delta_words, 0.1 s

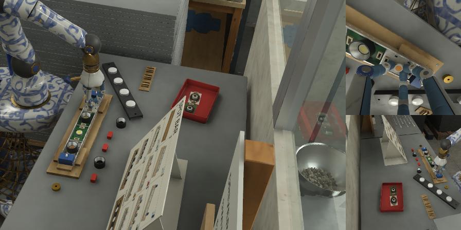R -210 1063 1284, 1 100 0, 14 0 99, 13, tips 0 -28 146, 7 3 147, -6 4 147. Base. Camera 1110, 6 65 76, 100 -10 0

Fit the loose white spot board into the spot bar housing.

R down 3 close 12t500510496i493492495m507495496 B500500500
